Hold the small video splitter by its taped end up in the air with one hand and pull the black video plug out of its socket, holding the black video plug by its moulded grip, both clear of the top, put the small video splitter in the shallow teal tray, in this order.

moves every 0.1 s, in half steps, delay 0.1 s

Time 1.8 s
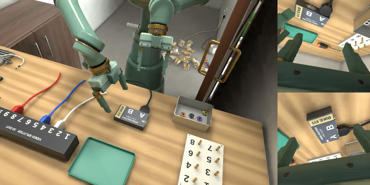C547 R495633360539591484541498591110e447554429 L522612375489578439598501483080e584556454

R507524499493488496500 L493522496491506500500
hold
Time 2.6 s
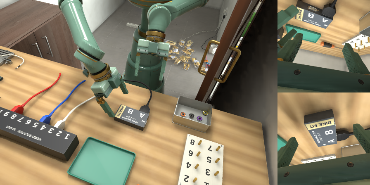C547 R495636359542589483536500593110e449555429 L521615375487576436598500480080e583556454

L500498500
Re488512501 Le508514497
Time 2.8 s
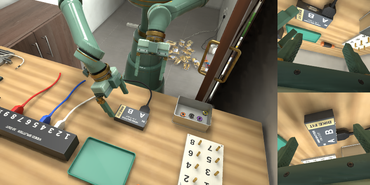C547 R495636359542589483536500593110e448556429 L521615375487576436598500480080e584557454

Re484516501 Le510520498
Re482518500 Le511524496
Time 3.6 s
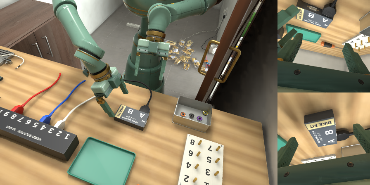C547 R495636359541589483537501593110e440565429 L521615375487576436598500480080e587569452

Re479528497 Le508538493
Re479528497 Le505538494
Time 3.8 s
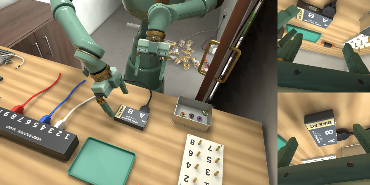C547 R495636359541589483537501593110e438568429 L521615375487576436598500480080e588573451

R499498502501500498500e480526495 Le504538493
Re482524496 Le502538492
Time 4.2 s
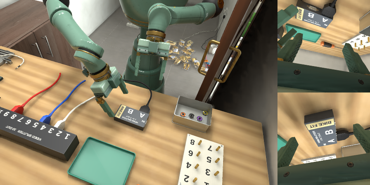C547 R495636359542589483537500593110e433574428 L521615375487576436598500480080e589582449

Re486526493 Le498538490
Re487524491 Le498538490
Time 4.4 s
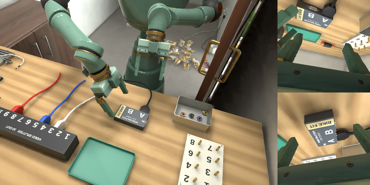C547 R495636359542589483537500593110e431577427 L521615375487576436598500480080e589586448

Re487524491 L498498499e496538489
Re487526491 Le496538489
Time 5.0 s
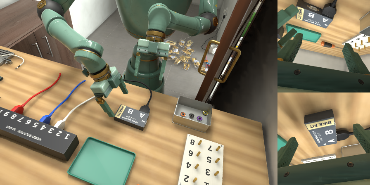C547 R495636359542589483537500593110e427585425 L521615375487576436598500480080e587599445

Re490524488 L500500500e490536488
R500500500e490524488 Le490536488
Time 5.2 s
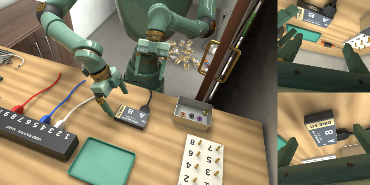C547 R495636359542589483537500593110e425587424 L521615375487576436598500480080e586603443

Re492522489 Le490534488
Re494516490 L500500500e491528491
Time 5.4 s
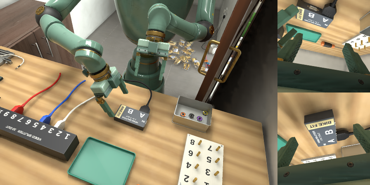C547 R495636359542589483537500593110e424590422 L521615375487576436598500480080e584606442

Re496512494 Le492522494
R501502503e498512495 Le493518496
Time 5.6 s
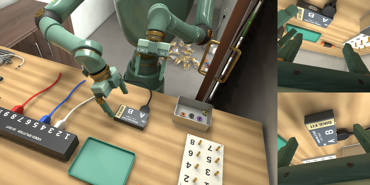C547 R495636359542589483537500593110e424591422 L521615375487576436598500480080e583609441

Re498510495 Le495516497
L500502500
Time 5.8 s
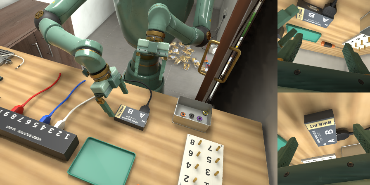C547 R495636359542589483536500593110e423593421 L521615375487576436598500480080e582610441

Re500506496 Le499508497
hold
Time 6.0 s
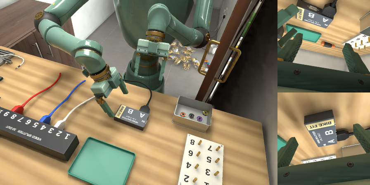C547 R495636359542589483536500593110e423593421 L521615374487576436598500480080e582611440

hold
hold
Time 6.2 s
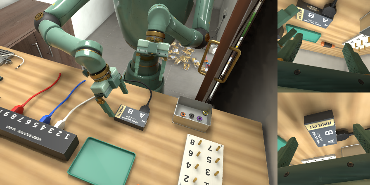C547 R495636359542589483536500593110e423593421 L521615375487576436598500480080e582611440

hold
R506514496
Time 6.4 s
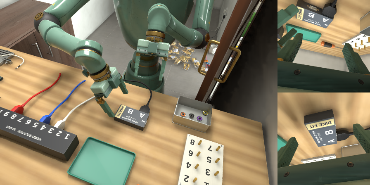C547 R495636359542589483536500593110e423593421 L521615375487576436598500480080e582611440

R512528490
R512540488502500501500
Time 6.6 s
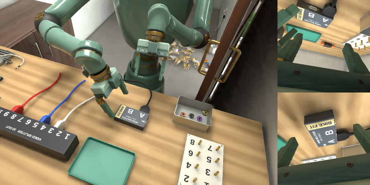C547 R496638359542589484536500593110e425595420 L521615375487576436598500480080e582611440

R510544489502500501475
R505538494
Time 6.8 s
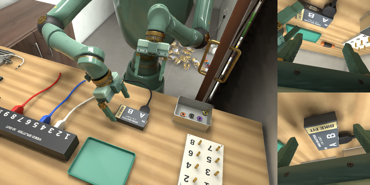C547 R498643357542590485536499593109e427597420 L521615374487576436598500480080e582611440

R501530498
R502520501
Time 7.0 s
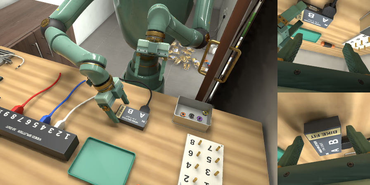C547 R498647356542590485536499593085e428599420 L521615374487576436598500480080e582611440

R500512500
hold
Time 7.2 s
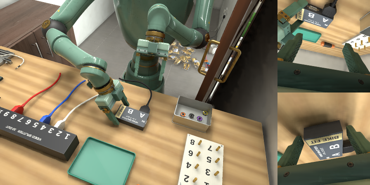C547 R498649356542590485536499593085e428600420 L521615375487576436598500480080e582611440

hold
R502500501498500499460
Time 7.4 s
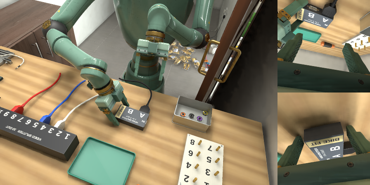C547 R498649356542590484536499593085e428600420 L521615374487576436598500480080e582611440

R502500501500500500460
R500500500500500500460
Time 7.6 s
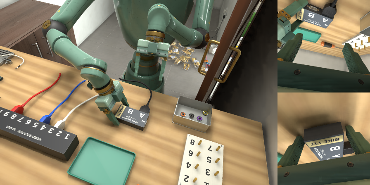C547 R498649356542589484536500593066e428600420 L521615375487576436598500480080e582611440

R500500500499502502490
R499498502499502502490
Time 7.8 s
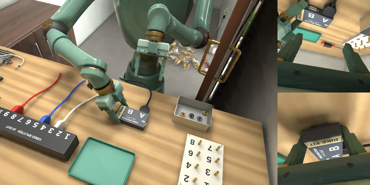C547 R498649356542589484536500593066e428600420 L521615375487576436598500480080e582611440

R500500500500500500490
R500500500
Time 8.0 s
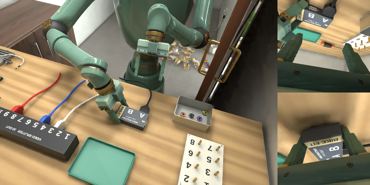C547 R498649356542589484537500593066e428600421 L521615374487576436598500480080e582611440

hold
hold
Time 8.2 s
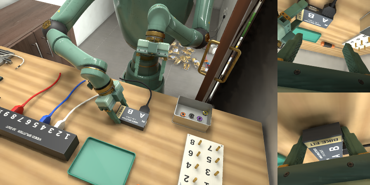C547 R498649356542589484536500593066e428600420 L521615374487576436598500480080e582611440

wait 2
R500484500
R499468502
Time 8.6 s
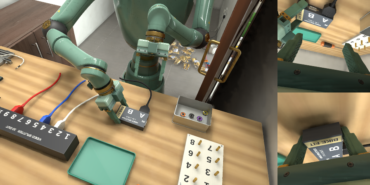C547 R498649356542590484536499593066e428599420 L521615374487576436598500480080e582611440

R500446504500494500500
R501428507498488499500
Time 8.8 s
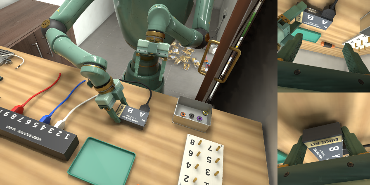C547 R498645357541590484536500593066e427597419 L521615374487576436598500480080e582611440

R500422513498484499500
R500426518501482498500
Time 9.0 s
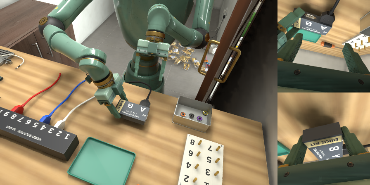C547 R498637358542590486531501595066e426593418 L521615374487576436598500480080e582611440

R500442518501484498500
R501460516501488498500
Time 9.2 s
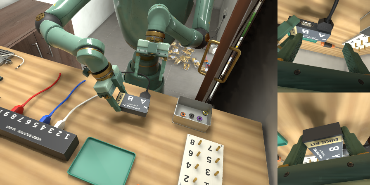C547 R498629360543590489524500597066e425590417 L521615374487576436598500480080e582611440

R502478510500492500500
hold
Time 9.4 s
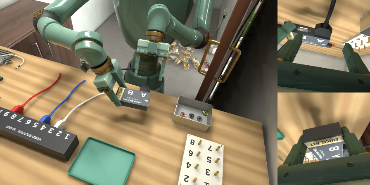C547 R498626361543590491520500598066e424589417 L521615374487576436598500480080e582611440

hold
hold
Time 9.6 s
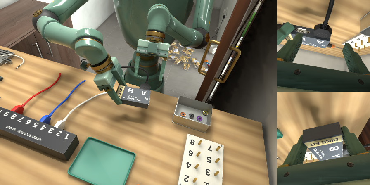C547 R498626361543590491520501598066e424589417 L521615374487576436598500480080e582611440

hold
R499498502501500498500
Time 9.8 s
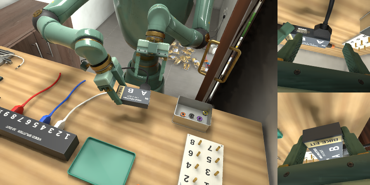C547 R498626361543590491520501598066e424589417 L521615374487576436598500480080e582611440

hold
hold
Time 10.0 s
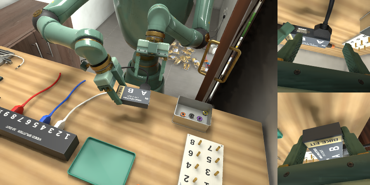C547 R498626361543590491520500598066e424589417 L521615374487576436598500480080e582611440

L496504494497500501500
L494512486
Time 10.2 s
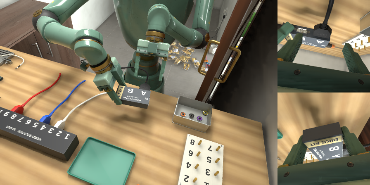C547 R498626361543590491520500598066e424589417 L521615374487575436598500480080e582611440

L492522480499500502500
L492528480499500502476
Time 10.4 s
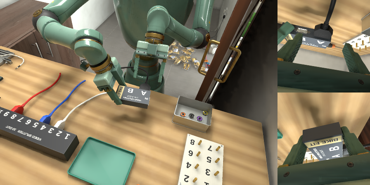C547 R498626361543590491520500598066e424589417 L520617372487575435598500481080e583610439

R502496501499500497500 L495526484
L497520488
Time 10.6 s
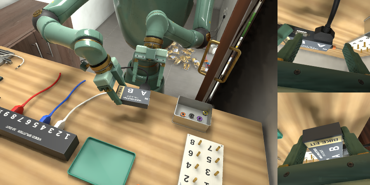C547 R498626361543590491520500598066e424589417 L519620370487575435598501481062e583610439

R499498502 L497514492
R499498502 L499508497
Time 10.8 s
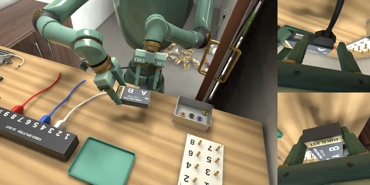C547 R498626361544589491520500598066e424589417 L518623368487575435598501481056e583610439

L500504500
hold
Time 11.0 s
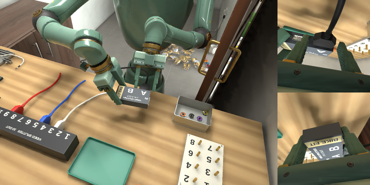C547 R498626361544589491520500598066e424589417 L518623368487575435598501480056e583610439

hold
L500498500500500500460
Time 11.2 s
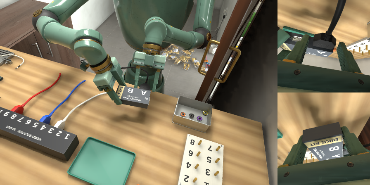C547 R498626361544589491520500598066e424589417 L518624368486575435598501480056e583610439

L500498500500500500460
L501498503500500500461
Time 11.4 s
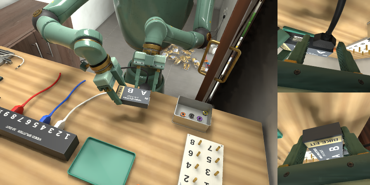C547 R498626361544589491520500598066e424589417 L518624368487575435598501481039e583610439

L501498503
hold
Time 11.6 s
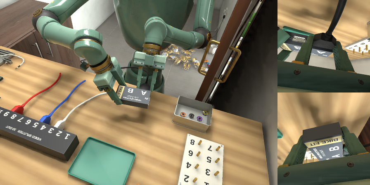C547 R498626361544589491519500598066e424589417 L518623368487575435598501480039e583610439

hold
hold
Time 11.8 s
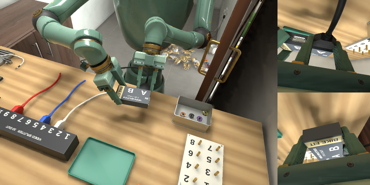C547 R498626361544589491519500598066e424589417 L518623368486575435598501480039e583610439

hold
hold
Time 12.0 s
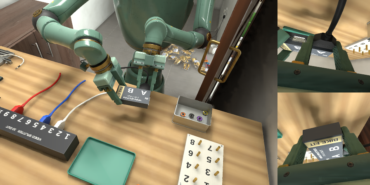C547 R498626361544589491519500598066e424589417 L518623368486575435598501480039e583610439

L501496503
hold
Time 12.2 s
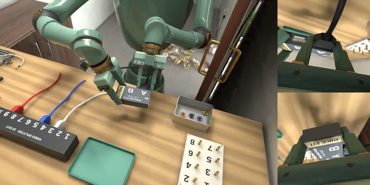C547 R498626361544589491519500598066e424589417 L518623368487575435598501480039e583610439

hold
L501498507500498500500
